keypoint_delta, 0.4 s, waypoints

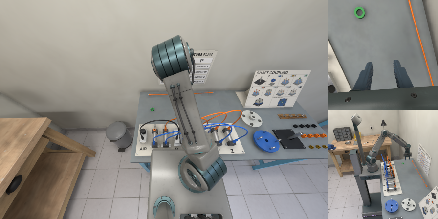R 54 580 576, -16 99 5, 22 -1 97, 37. Base. Head 0 54. Camera 759, 0 81 58, 100 0 0

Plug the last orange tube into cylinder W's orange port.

R404537568399457517401457526 B500500500
